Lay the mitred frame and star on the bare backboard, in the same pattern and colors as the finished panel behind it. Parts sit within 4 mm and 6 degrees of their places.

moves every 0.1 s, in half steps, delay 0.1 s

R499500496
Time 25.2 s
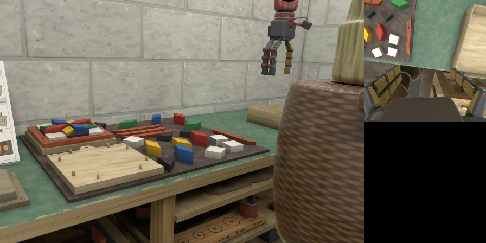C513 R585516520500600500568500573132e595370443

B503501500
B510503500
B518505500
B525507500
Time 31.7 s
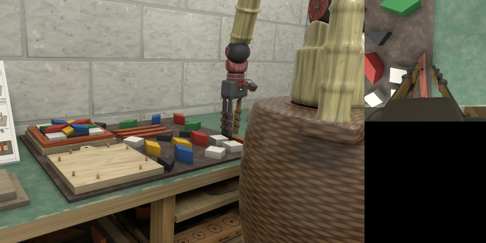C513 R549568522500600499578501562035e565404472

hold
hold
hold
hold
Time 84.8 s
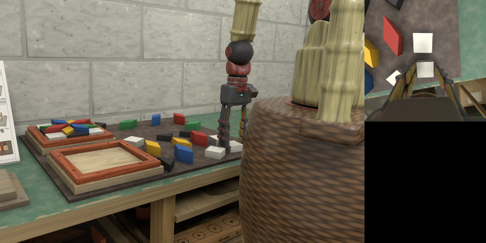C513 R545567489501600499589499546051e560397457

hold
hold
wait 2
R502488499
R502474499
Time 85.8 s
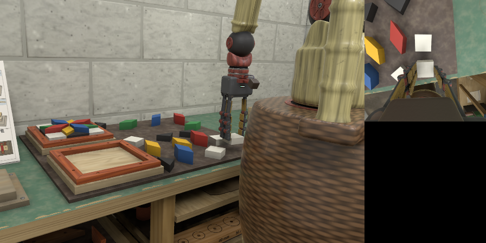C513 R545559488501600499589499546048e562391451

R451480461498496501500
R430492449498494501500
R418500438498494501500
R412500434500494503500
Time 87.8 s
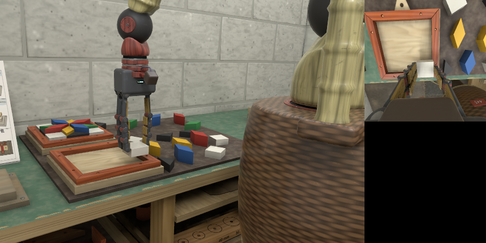C513 R474556437501600500580499559048e525393419

hold
hold
R503500498
hold
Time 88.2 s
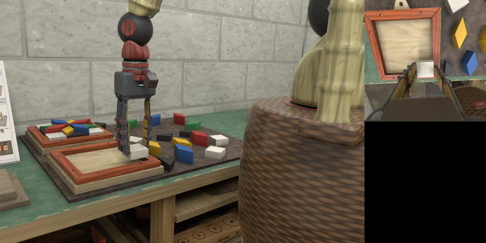C513 R474557437501600499581500559048e524394419

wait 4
R502500499
R501502502
R501506502
R503508500
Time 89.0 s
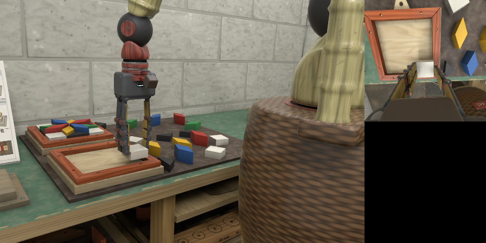C513 R473557437501600499580499559048e524394419

R503510498
R503510498
R504510499
R506510498
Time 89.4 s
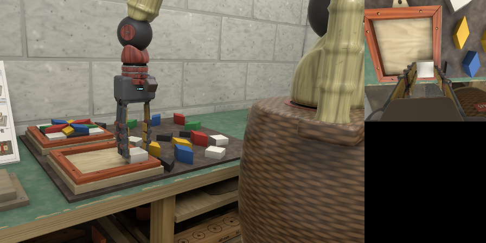C513 R473560437501600499581499559048e523395420

R506512498
R508512497
R506508498
hold
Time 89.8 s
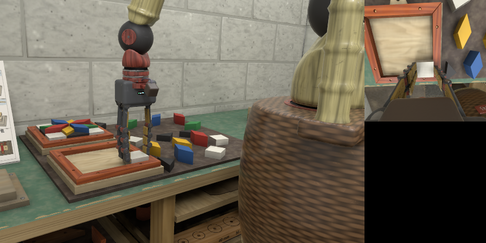C513 R474562437501600499581500559048e521397420

R504500499
R504500499
hold
hold
R504500499500500500510
R504500499500500500508
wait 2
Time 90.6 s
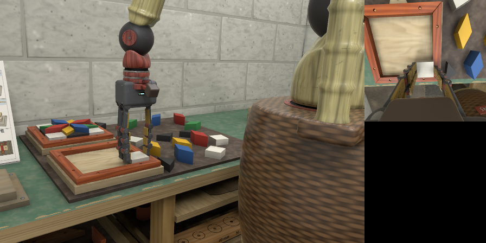C513 R474562437501600499580500560049e521397420

hold
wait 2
R502500499
hold
hold
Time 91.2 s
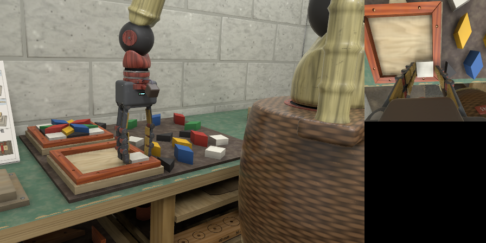C513 R474562437501600499580500559057e521397420

R503490500
R504478499500500500505
R510468503500504500500
R520466508500508500500
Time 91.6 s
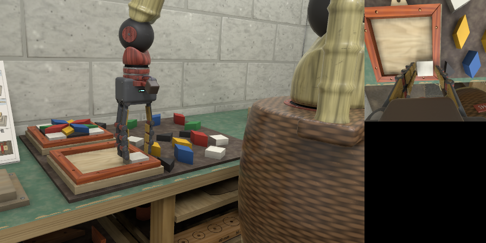C513 R474559437501600499580500559057e523396420

R542474525500522500500
R568486541500536500500
R595496558500552500500
R610498570500560500500
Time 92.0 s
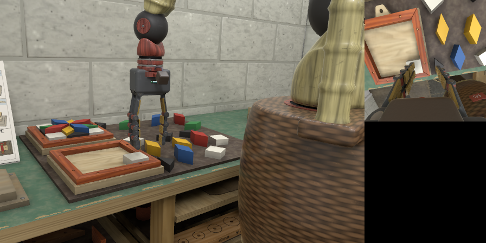C513 R484555443501600499590500543062e530391422

R620500574502564499500
R623500575502566499500
R623502575502568499500
R619502573500566497500
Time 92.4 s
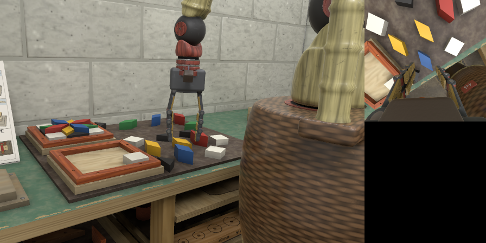C513 R508555458499600498600501498062e542388430

R605506563500556497500
R586510552502546499500
R557518533503530498500
R531524517502516496500
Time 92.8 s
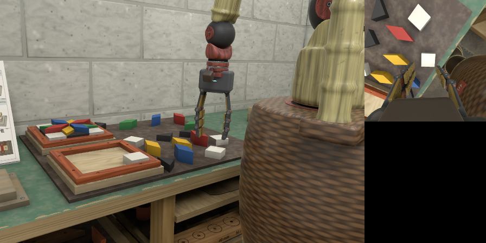C513 R527556471499600498592500461062e553387439

R512524506
R503518500
R502508499
R503502498501500502500
